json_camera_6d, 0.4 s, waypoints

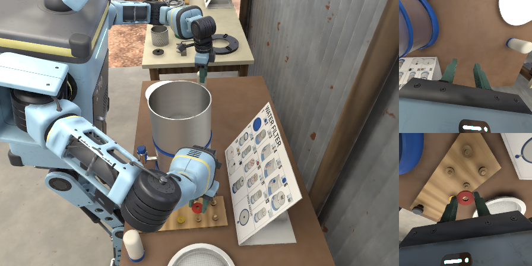R -6 244 1010, -7 81 58, 89 31 -33, 38. L 16 -231 1235, 1 71 70, 20 -69 70, 39. Base. Camera 962, -1 -72 -69
{"right": {"position": [-0.006, 0.244, 1.010], "rotation": [0.451, -0.498, 0.741, 0.890, 0.313, -0.331], "gripper": 0.038}, "left": {"position": [0.016, -0.231, 1.235], "rotation": [-0.980, -0.132, 0.147, 0.197, -0.689, 0.697], "gripper": 0.039}, "base": [0.000, 0.000, 0.000]}

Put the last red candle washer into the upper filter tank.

{"right": {"position": [-0.020, 0.104, 0.924], "rotation": [0.642, -0.403, 0.652, 0.760, 0.451, -0.468], "gripper": 0.035}, "left": {"position": [0.016, -0.231, 1.235], "rotation": [-0.980, -0.131, 0.147, 0.197, -0.689, 0.697], "gripper": 0.039}, "base": [0.000, 0.000, 0.000]}
